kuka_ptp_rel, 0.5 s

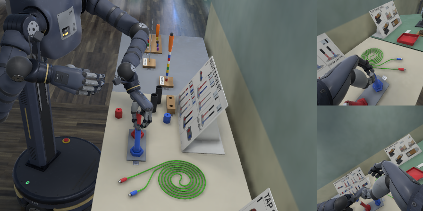R joints 10 49 40 113 -84 81 -131, 456 -378 452, 25 89 -39, 97 -25 5, 49, tips 15 15 124, 21 79 126, 4 79 125, -12 80 122, -27 82 110. L joints 72 -3 -92 76 35 -60 94, 556 -206 155, 0 -36 -93, -99 9 -3, 9, tips 15 -35 125, 23 -60 125, 6 -59 125, -10 -42 56, -22 -42 51. Torso joints 723. Base. Camera 930 -1209 1024, -23 78 -58, 93 34 9

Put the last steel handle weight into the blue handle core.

R: PTP_REL {A1 0.01, A2 -0.01, A3 -0.06, A4 -0.01, A5 -0.03, A6 -0.03, A7 -0.01}
R: GRIP(49.9)
L: PTP_REL {A1 -0.04, A2 0.01, A3 0.03, A4 -0.04, A5 -0.01, A6 0.03, A7 -0.05}
L: GRIP(22.2)
L: SET_thumb({thumb_x -0.2, thumb_y 11.4, thumb_z 1.0})
L: SET_index({index_x 0.3, index_y -7.2, index_z 0.9})
L: SET_middle({middle_x 0.1, middle_y -8.2, middle_z 0.9})
L: SET_ring({ring_x 0.4, ring_y -0.5, ring_z 2.5})
L: SET_little({little_x 0.6, little_y 2.0, little_z 2.0})
